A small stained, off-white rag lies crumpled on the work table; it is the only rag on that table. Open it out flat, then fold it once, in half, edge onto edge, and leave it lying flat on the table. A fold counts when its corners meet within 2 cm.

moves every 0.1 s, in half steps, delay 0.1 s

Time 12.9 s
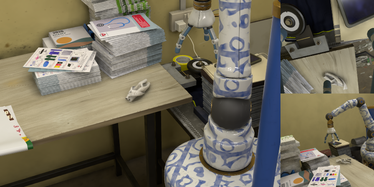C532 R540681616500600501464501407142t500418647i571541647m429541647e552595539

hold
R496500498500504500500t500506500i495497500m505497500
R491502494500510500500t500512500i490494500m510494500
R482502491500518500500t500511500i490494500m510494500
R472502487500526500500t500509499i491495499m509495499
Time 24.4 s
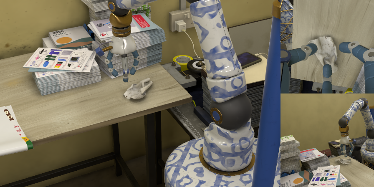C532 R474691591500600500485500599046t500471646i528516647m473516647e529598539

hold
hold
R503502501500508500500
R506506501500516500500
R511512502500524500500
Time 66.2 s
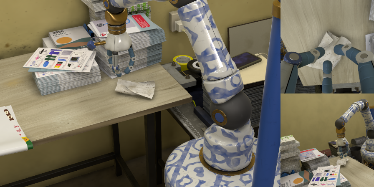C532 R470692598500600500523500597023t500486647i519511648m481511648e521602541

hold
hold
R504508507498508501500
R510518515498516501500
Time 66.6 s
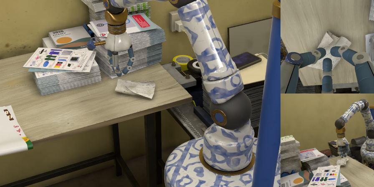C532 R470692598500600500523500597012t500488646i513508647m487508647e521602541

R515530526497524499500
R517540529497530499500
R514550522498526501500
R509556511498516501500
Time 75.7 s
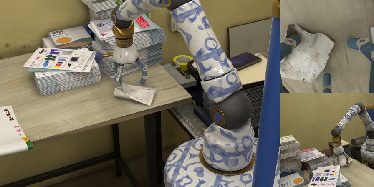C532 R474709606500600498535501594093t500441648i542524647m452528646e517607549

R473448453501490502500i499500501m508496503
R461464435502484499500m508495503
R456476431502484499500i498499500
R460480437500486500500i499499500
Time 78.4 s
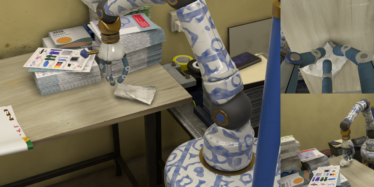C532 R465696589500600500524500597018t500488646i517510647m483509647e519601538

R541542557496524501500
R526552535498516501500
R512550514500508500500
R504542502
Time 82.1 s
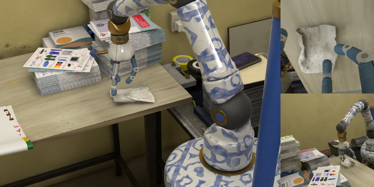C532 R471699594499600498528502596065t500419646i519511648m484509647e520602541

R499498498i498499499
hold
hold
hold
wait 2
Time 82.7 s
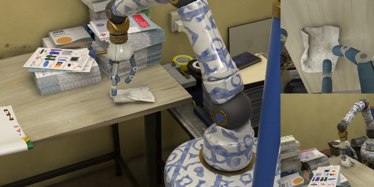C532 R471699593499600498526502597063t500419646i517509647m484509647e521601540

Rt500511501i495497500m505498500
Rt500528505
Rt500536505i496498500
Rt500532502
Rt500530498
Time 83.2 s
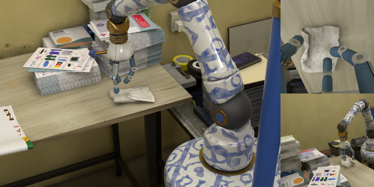C532 R471699593499600498526502596040t500445651i513507647m488508647e521601540

Rt500527497
Rt500524496
hold
hold
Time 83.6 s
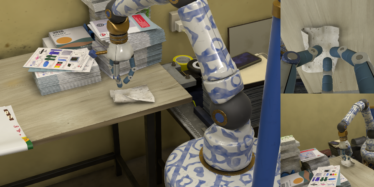C532 R471699593499600498526502596015t500481649i512507647m489507647e521601540

hold
R499500498500494500500
R498502497498486501500
R497502495496478501500
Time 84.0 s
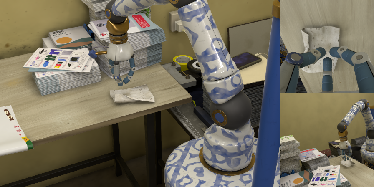C532 R471699593499600498523502597010t500488647i512507647m489507647e521601540

R494502494494472499500
R491502494493466500500
R491504494493464500500
R493504493492464498500
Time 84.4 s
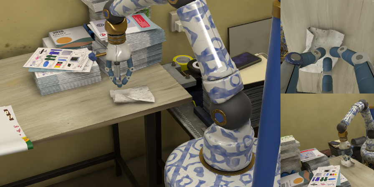C532 R469699592500600494502506600010t500488647i512507647m489507647e520602542

R491504494492462498500
R494504494491464501500
R495510496493468500500
R495524496496478501500
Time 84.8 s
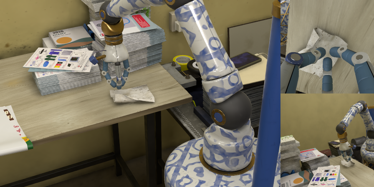C532 R468700590503599489479511597010t500488647i512507647m489507647e519604545

R495540496497488499500
R498544497
R499536498
R500528500
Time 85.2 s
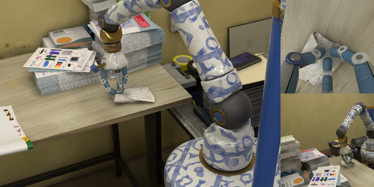C532 R467708589505599487468514594010t500488647i512507647m489507647e516607548

R500520500
R502512499
R502508499m498500501
Ri502502502m497501502
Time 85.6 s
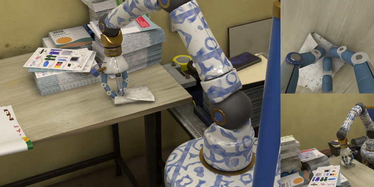C532 R467711590504599487468513594007t500488647i511505646m490506646e515608549

Ri503503503m495502503
Ri504505504m493503504
R502508496i505506504m492504504
R507508488497498499500i506507504m491505504
R512508478496496498500
R517510467492494496500
R518510459489492495500
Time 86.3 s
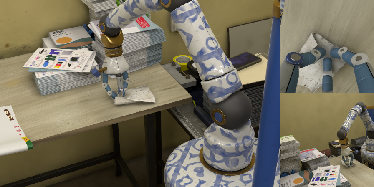C532 R468711588504599487467514593011t500488647i510510647m487508647e516607548

R519512456489492495500i502496499m502497499
R517512457489492495500i503493498m503495498
R515510466491494497500i505492498m503494498
R512506478493496497500i506495500m500497500
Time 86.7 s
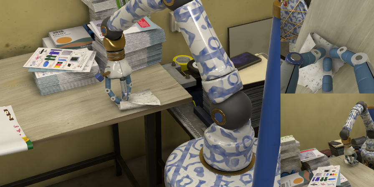C532 R472711580508598482462520590007t500488647i510505645m490505645e517605546

Ri504501503m496501503
Ri500507504m492507505
Ri497514504m489511506
Ri497517504m486515506
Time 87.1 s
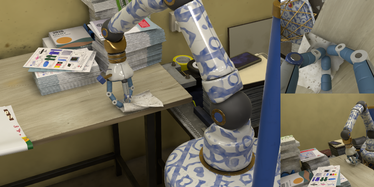C532 R473711577509597479461523589007t500488647i513501645m491503645e518605545

R500506500t500498500i500519504m485517506
Rt500487499i503518504m486518506
Rt500482502i508513504
Rt500479502i514506504m490513504
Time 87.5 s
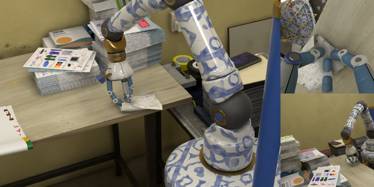C532 R473710576509597479461523589015t500484647i506513646m486509647e518605545

Rt500477501i520498504m492510504
Rt500478500i522494503m494506504
R500512500t500479498i520493502m496503503
Ri516491501m496501503
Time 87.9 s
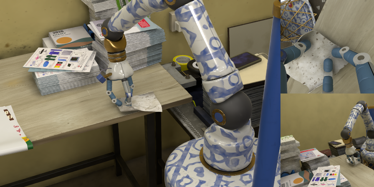C532 R473710577509597480461522589036t500455648i514509647m487509647e518605545

Ri506493502m496500503
Ri495499501m501499500
Ri498499502m501499500
Ri500500501m501500499
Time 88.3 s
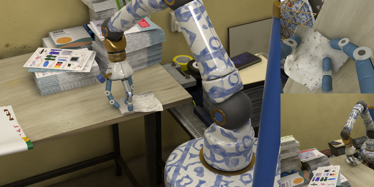C532 R473711577509597480461522589048t500442647i525499648m488506647e518605545

Rm500502499
Rm498503500
Rm498503501
Rm499501501
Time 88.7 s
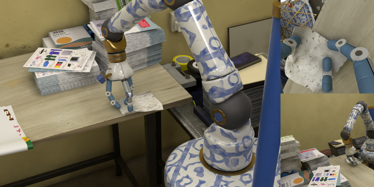C532 R473711577509597479461523589045t500442647i522496647m489506645e518605545

Rm498501502
Rm497502504
R502506496508500502500
R502508496519500507500m495503504
R503508493527502511500m492505505
R504510492532502515500m490506505
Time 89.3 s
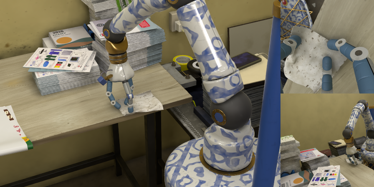C532 R473711577506599488460513591045t500442647i522496647m490505646e519603542

R504510492533500514500
R506510494532500512500m498502500
R504512495529500512500
R503512498524500510500
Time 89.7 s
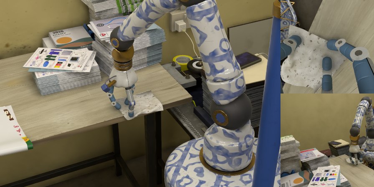C532 R473711576495599511460488591046t500442647i522495646m489506647e525597532

R503510498515500504500
R503510501
hold
hold
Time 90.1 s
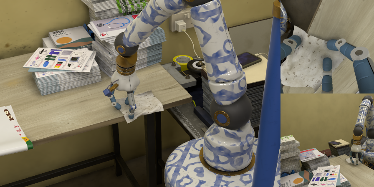C532 R473711576491598519461479590047t500442647i522495646m488507647e528596528

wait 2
R501512504507500500500
R499512506513500501500
R501512504512502499500
R502512506505502497500
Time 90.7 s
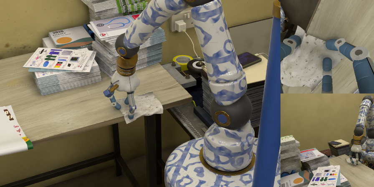C532 R473711576489597523461475589047t500441647i521494645m488507647e528595527

R503510505492502491500
R502510503479500487500
R501510504470500484500
R499508506467500483500
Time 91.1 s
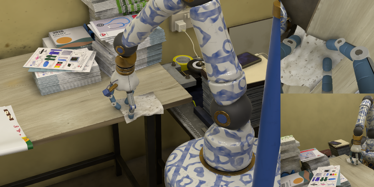C532 R473711576493598518461481590048t500442647i522494646m488507647e527596529

R498508508467500483500
R498508511472502487500
R495508521482502491500
R493508533491500494500
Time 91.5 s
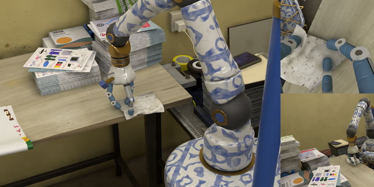C532 R473711577502600495460505592047t500442647i522494646m489506646e522600538

R491508547m499501501
R489506558499500498500
R487506564m497504502
R490506564
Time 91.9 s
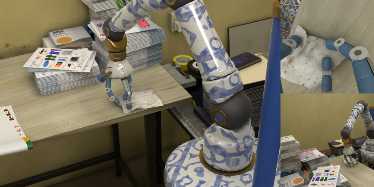C532 R471711585505599491460511591046t500442647i522493646m490505645e518605545

R491506554
R493508543m496504503
R495508528m495505504
R497506514m493506505
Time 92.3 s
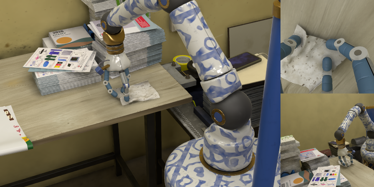C532 R469711595505599490460511591046t500442647i522493646m489506646e515610551

R499508506m492507505
Rm491509505
Rm490510504
hold
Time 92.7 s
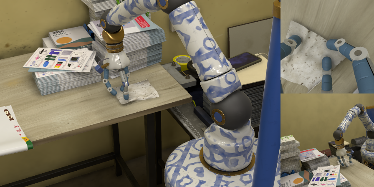C532 R468711598505599491460510591046t500442647i522495647m489506646e514610552

hold
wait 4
R501494502t500519500i514527499m475514499
R501478502t500513500i522534497m466520498
R507458500500498500500t500503500i525530496m464520495
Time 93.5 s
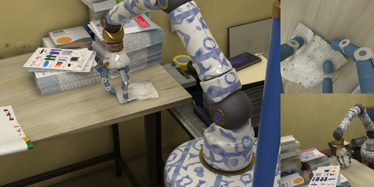C532 R469710598505599491460510591050t500447647i524502648m482512648e515610551

R515442497501492502500t500493500i515512499m483509499
R525450495503482505500i506502501m496502501
R533466495505474504500i500498502m503498502
R540476495505468504500i499498501
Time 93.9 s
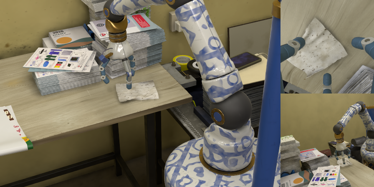C532 R472700598504600493452508587091t500448647i546528646m452528646e519606548

R542480494506468506500
R543480493506470506500
R537482494505474504500
R528488495504480502500
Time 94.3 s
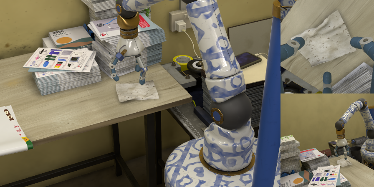C532 R480696597501600498436502576089t500448647i546527647m454526647e527600542

R518492498503486501500
R509496499
R503498501500498500500
hold
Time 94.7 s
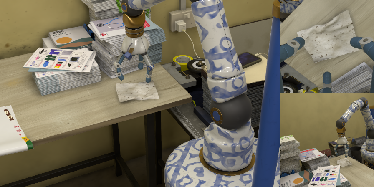C532 R484694596500600500427500569089t500448647i546527647m454526647e531598539

hold
Rt500511500i492495500m508495500
Rt500522500i486492501m514492501
Rt500521500i487492501m513492501
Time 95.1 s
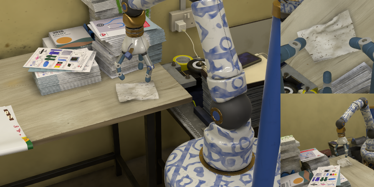C532 R484694596500600500427500569079t500454647i542524647m458524647e531598539

Rt500518500i487492501m513493501
Ri487492499m513492499
Ri488493499m512493499
Rt500502499
